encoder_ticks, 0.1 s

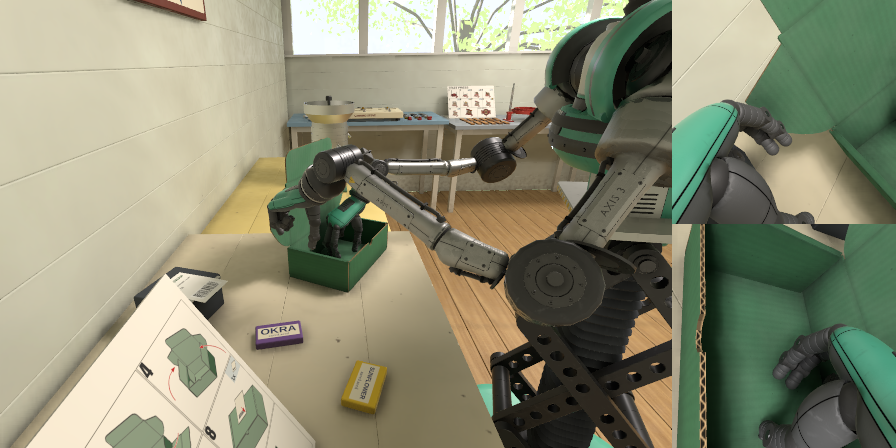R joints 36 15 -41 77 41 -61 -17, 531 -27 18, -3 -4 -100, 65 76 -5, 38, tips 15 21 125, 24 74 125, 6 73 125, -10 40 66, -21 39 60. L joints 27 32 -19 101 40 -64 6, 563 184 151, 12 -15 -98, -94 31 -16, 63, tips 15 -8 124, 24 -85 125, 6 -85 125, -10 -41 66, -21 -39 60. Torso joints 306. Base. Camera 252 805 470, 32 -86 -40, -94 -34 -1
2463,2223,1579,2923,2518,1353,1852,38,15,21,125,24,74,125,6,73,125,-10,40,66,-21,39,60,2354,2410,1833,3193,2506,1316,2120,63,15,-8,124,24,-85,125,6,-85,125,-10,-41,66,-21,-39,60,306,0,0,2048

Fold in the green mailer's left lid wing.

2470,2207,1567,2873,2510,1356,1845,54,15,21,125,25,97,125,7,82,128,-10,41,65,-21,39,60,2357,2375,1834,3191,2400,1302,2237,63,15,-8,124,24,-85,126,6,-85,125,-10,-41,65,-21,-40,59,305,0,0,2048
